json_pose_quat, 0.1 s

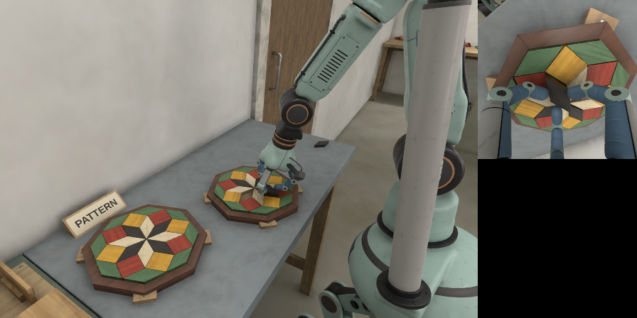R 276 143 39, 18 6 -98, 70 69 17, 32, tips 0 -24 132, 22 12 132, -20 11 132. Base. Camera -164 699 525, 62 -61 -49, -69 -72 3
{"arm": {"position": [0.276, 0.143, 0.039], "rotation": [0.073, 0.385, 0.918, 0.064], "gripper": 0.032, "thumb": [0.000, -0.024, 0.132], "index": [0.022, 0.012, 0.132], "middle": [-0.020, 0.011, 0.132]}, "base": [0.000, 0.000, 0.000]}

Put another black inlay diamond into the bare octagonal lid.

{"arm": {"position": [0.275, 0.142, 0.036], "rotation": [0.070, 0.385, 0.918, 0.064], "gripper": 0.017, "thumb": [0.000, -0.022, 0.130], "index": [0.016, 0.009, 0.129], "middle": [-0.016, 0.011, 0.131]}}
